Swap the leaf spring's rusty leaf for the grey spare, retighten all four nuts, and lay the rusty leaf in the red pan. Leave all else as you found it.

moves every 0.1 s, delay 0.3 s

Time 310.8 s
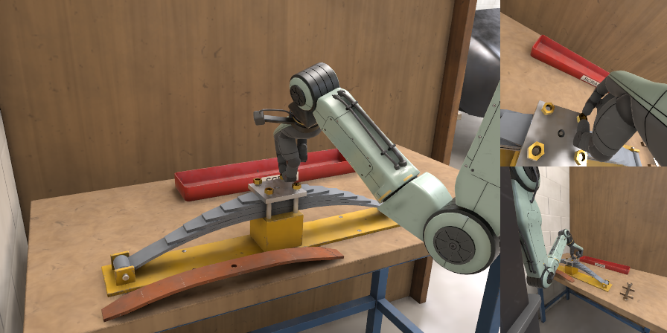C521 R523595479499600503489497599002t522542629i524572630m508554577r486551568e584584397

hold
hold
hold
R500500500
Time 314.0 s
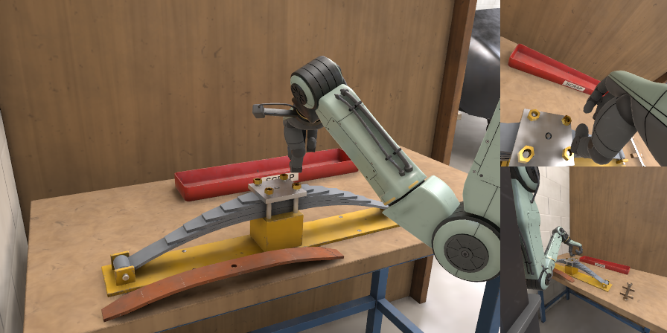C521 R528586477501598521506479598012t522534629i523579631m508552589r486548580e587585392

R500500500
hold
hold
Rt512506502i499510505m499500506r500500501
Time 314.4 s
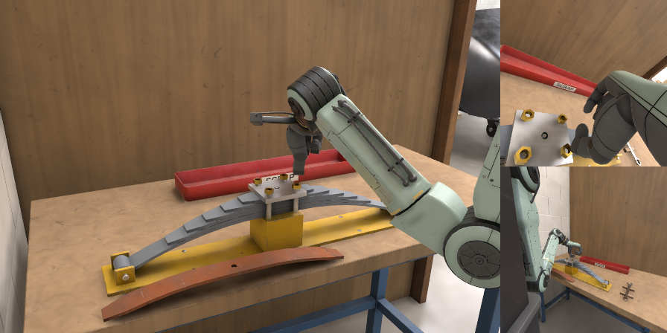C521 R529586476503597526511474596012t522534629i523579631m508552589r486548580e588585391

Rt540525501i499533512m498510533r500497515
Rt555546488i505571500m496558559r497526553
Rt546562471i506578480m498611539r493586558
Rt513565460i510555474m500612502r492621520
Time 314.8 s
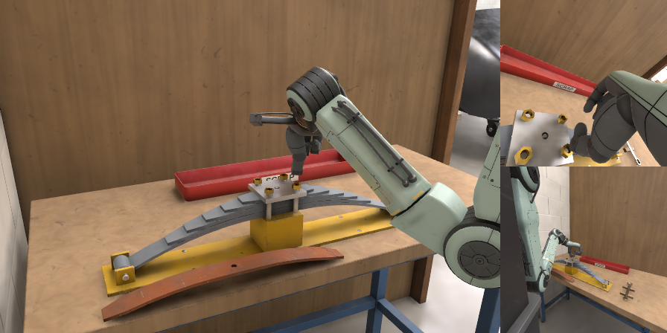C521 R529586476503597526511474596012t537541632i522591638m507552601r486547584e588585391

Rt491548467i508523483m501570477
Rt487525480m501523484r498542478
Rt491506497i499492509m500498501r500508493
Rt496485511i490458530m499458520r501477515
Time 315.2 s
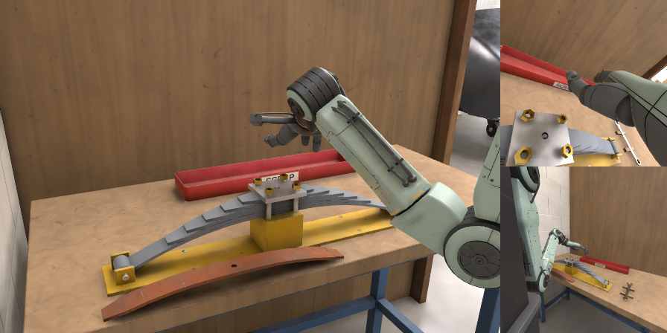C521 R529586476503597526511474596037t580615593i532670618m506672633r478659630e588585391

Rt489466518i489419535m500400506r504422518
Rt476451513i494403520m502390464r507389480
Rt462446497i499434504m503426442r507413446
Rt470464495m502475456r504461442
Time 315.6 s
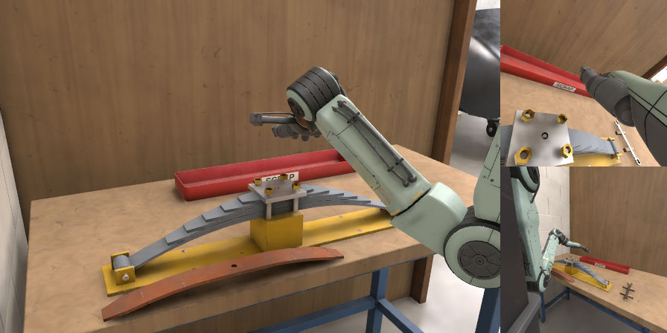C521 R529586476503597525511474596001t567608600i524630647m505626650r479636640e588585391

Rt483482493
Rt493496496i500496499m500499494r501499490
Rt498498499i500496499r500500497
R500505500t498498499i500496499
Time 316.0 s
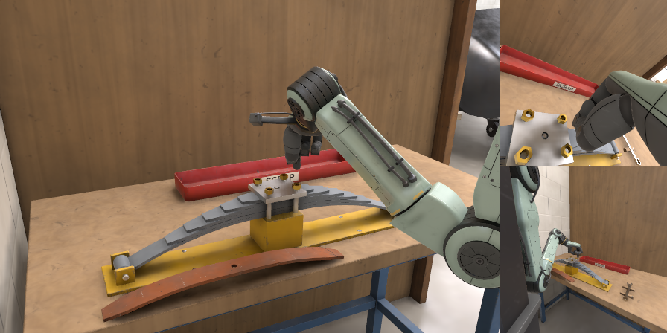C521 R529586476503597526511474596000t531556600i523565651m508553593r486549583e588585391

R499511500t498498499i500496499
R499514500t498499498i500496499
R499514499i501497499
R496509495
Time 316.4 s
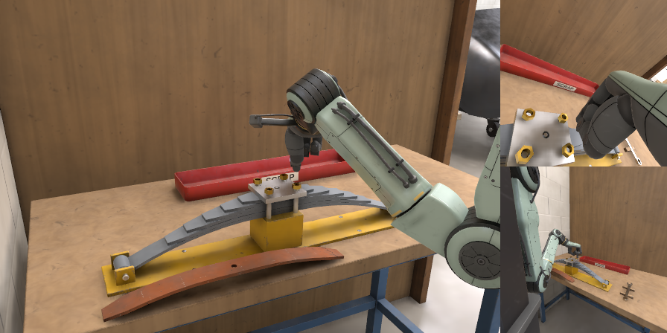C521 R528588476503597526511474596000t528554598i523561650m508552589r486549580e589585390

R491503490
R486500490
R483500494
R482500501
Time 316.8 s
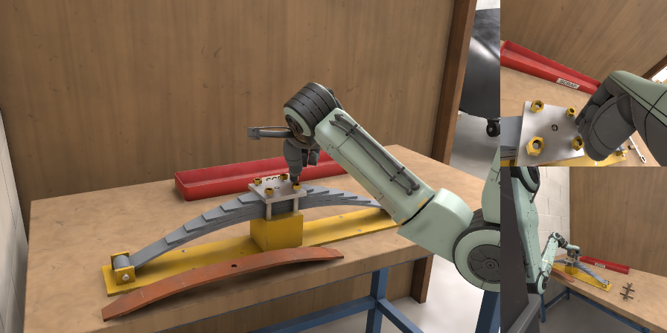C521 R526592474503597526511474596000t527553596i524557649m508552589r486549580e590585389

R483500507
R489500513
R497500516
R505499514
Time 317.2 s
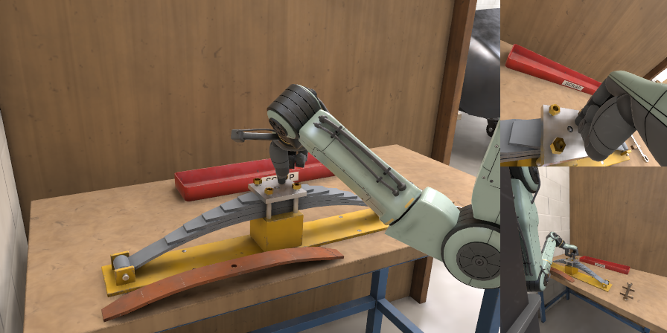C521 R519592474503597526511474596000t527553596i524557649m508552589r486549580e584584392

R510500511
R512500507i499501500
R514500503i499502501
R515500499i499501500
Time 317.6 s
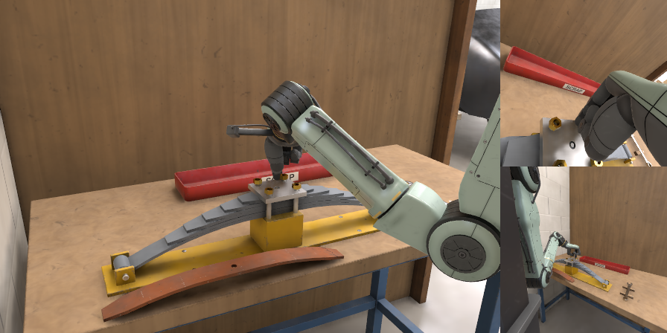C521 R519592480502597525511475596000t527553596i524556648m508552589r486549580e583584394

R514500494
R511499490
R508500488
R501501488i500497499
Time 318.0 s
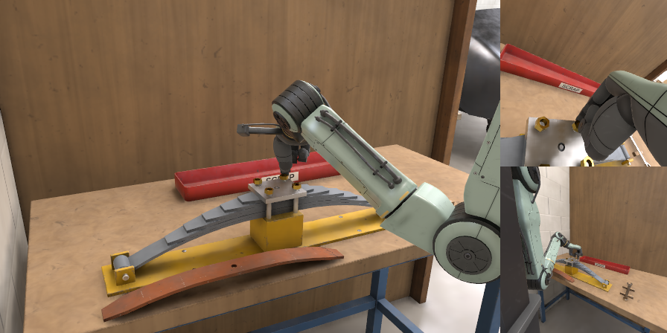C521 R525592481503597525511474596000t527553596i523561650m508552589r486549580e586584392

R494501489i500496499
R490500491i500496499
R487500493i500497499
R485500499i499500500
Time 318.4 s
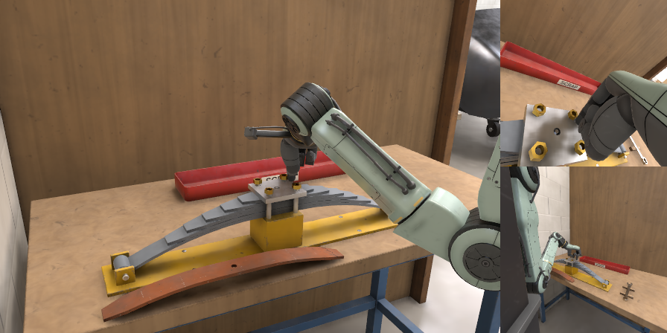C521 R525592475503597526511474596000t527553596i523557649m508552589r486549580e589585390

R484500505i500501500
R490500511i500502501
R498500514
R504500513
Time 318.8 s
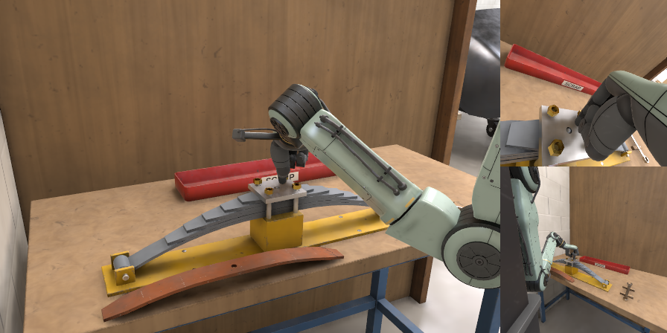C521 R519592475503597526511474596000t527553596i523557649m508552589r486549580e585584392

R508500510
R511500507i499503501
R514500504i499504501
R516500500
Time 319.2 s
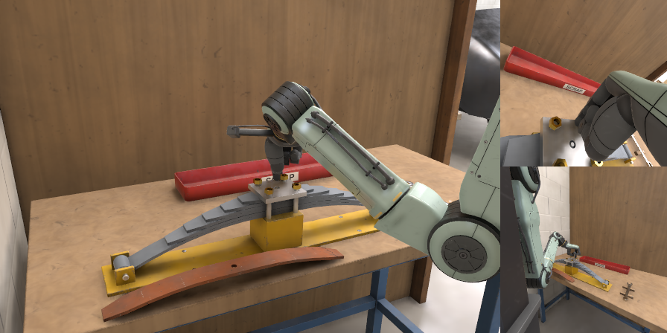C521 R519592480502597525511474596000t527553597i524555648m508552589r486549580e583584394

R515500495
R510500490i499500500
R505500488i499500500
R499500487i500499500
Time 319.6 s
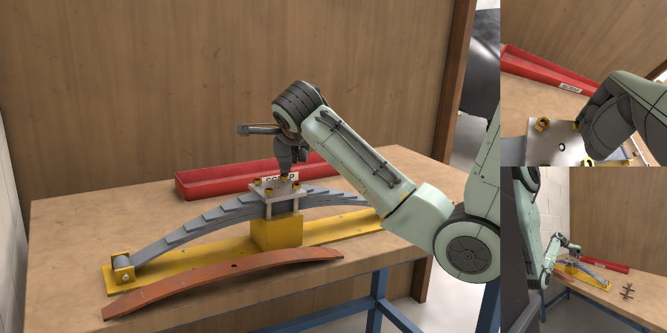C521 R525592481503597525511474596000t527553596i523559649m508552589r486549580e586584392

R496500488i500497499
R492500490
R487500492
R482500498i500496499
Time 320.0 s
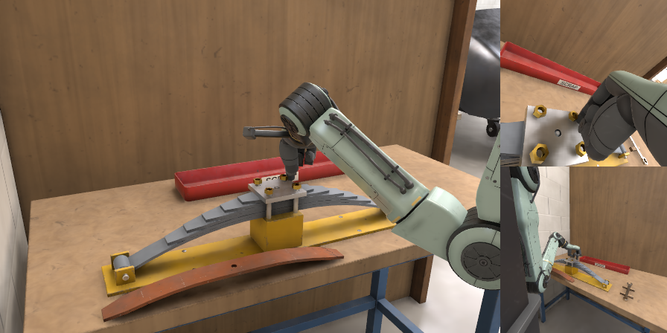C521 R526592476503597526511474596000t527553596i522562650m508552589r486549580e589585390

R482501505i500498499
R490501511i500499500
R498500514i500501500
R504499513
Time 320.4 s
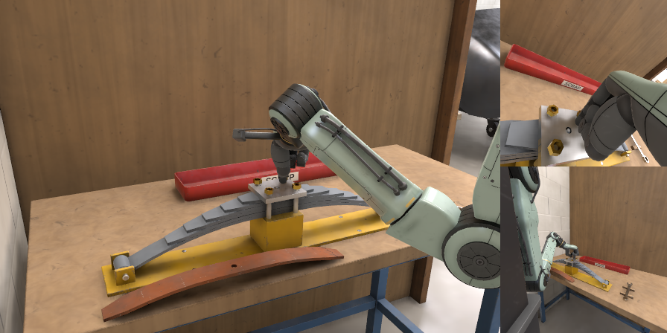C521 R519592475503597526511474596000t527553596i523557649m508552589r486549580e585584392

R508500510i499503501
R511500507
R514500504
R517501500i499504501
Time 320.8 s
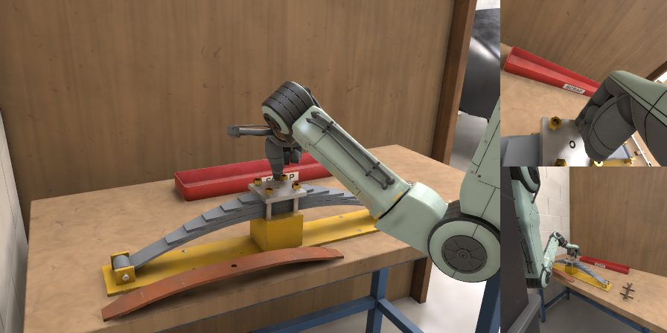C521 R519592480502597525511475596000t527552597i524554648m508552589r486549580e583584394

R516500494
R512499490i500499500
R509500488
R506501490i500499500
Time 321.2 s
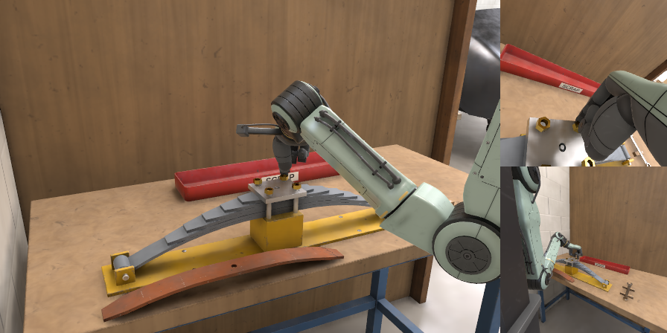C521 R525592481502597525511474596000t527553596i523560650m508552589r486549580e586584392

R505500494i500499500
R504500497
hold
hold
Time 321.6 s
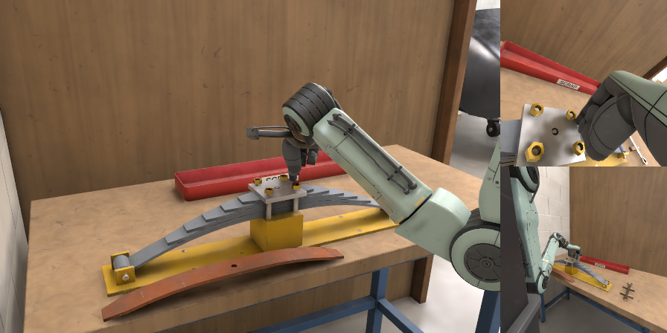C521 R528592477503597526511474596000t527553596i523559649m508552589r486549580e590585389

R499500500
R499500500
R495500498
R489500495
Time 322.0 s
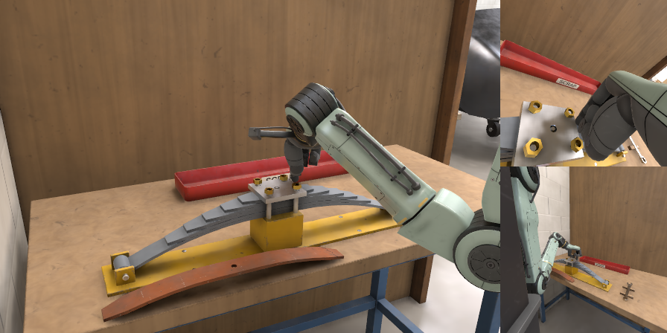C521 R528592476503597526511474596000t527553596i523558649m508552589r486549580e590585389

R486500494
R486500494i500499500
R484500499i500499500
R483500505i500501500
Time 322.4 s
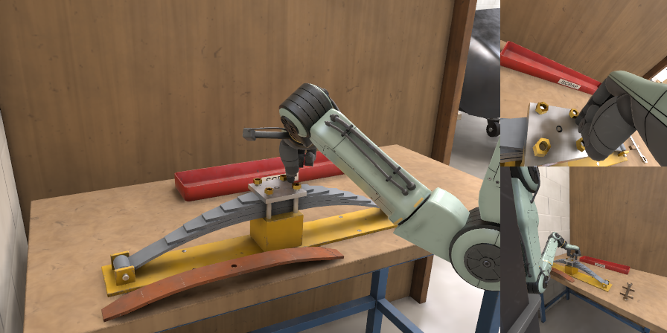C521 R525592474503597526511474596000t527553596i523557649m508552589r486549580e588585390

R490500511
R498500514
R504500513i500500501
R508500511
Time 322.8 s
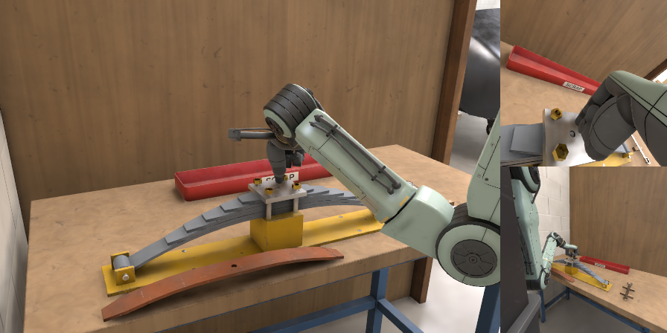C521 R518592476503597526511474596000t527553596i524555648m508552589r486549580e584584393

R512500508
R516500505i498507502
R517500500i499505502
R516500494i499503501
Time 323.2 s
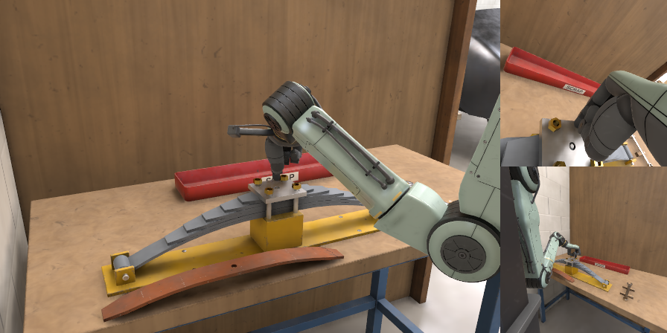C521 R519592480502597525511474596000t527552597i524555648m508552589r486549580e583584394

R510499490
R505500488i500499500
R499501488
R496501489i500497499
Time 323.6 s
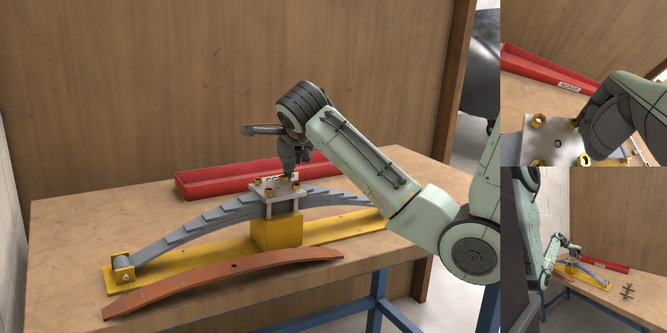C521 R526592479502597525511474596000t527553596i522561650m508552589r486549580e587585391

R492500491i500497499
R487500492i501494498
R483500498i500497499
R479500505
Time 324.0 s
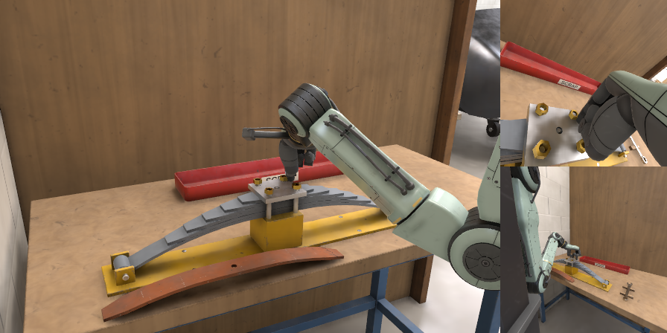C521 R525592475503597526511474596000t527553596i522561650m508552589r486549580e588585390

R485500512i500497499
R496501515i500496499
R505500513i500499500
R509500510
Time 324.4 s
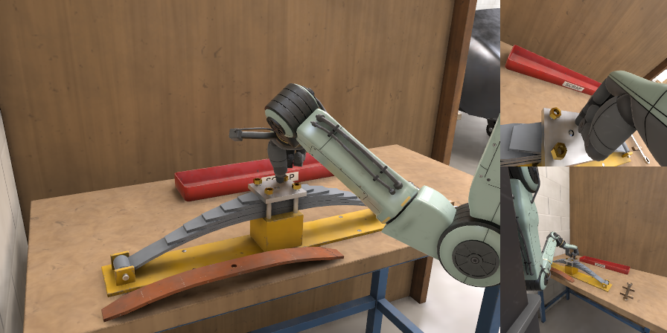C521 R518592476503597526511474596000t527553596i523557649m508552589r486549580e584584392

R512500507i499504501
R515500504
R518500501i499507502
R521500496
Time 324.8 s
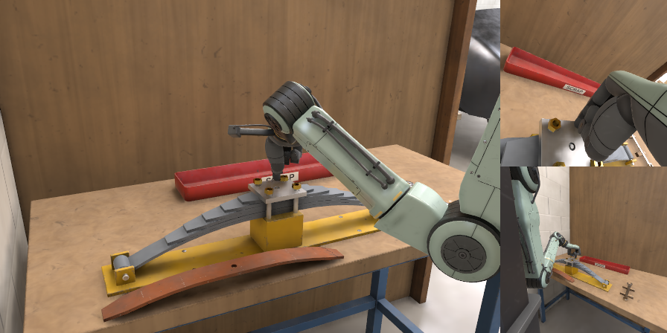C521 R519592480502597525510474596000t527553597i524553647m508552589r486549580e583584394

R516499490i499506502
R506500488i500498499
R498501488i500497499
R494501489i501495499
